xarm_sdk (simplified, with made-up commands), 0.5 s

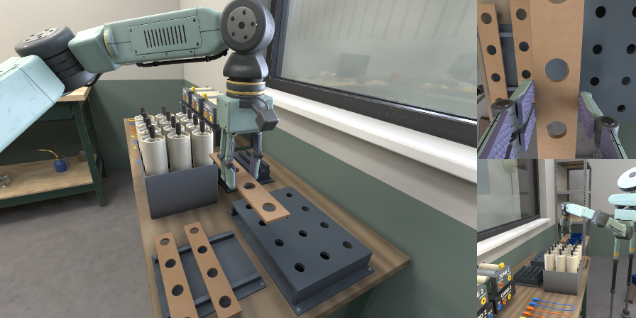R 556 -318 186, 0 -1 -100, 63 -78 1, 43. Base. Camera 181 -388 403, 88 18 -44, 22 -97 5
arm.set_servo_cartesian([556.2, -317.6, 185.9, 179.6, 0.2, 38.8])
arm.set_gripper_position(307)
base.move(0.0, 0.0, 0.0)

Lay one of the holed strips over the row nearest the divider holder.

arm.set_servo_cartesian([625.0, -262.0, 254.1, 180.1, 0.2, 39.3])
arm.set_gripper_position(282)
base.move(0.2, 0.0, 0.0)
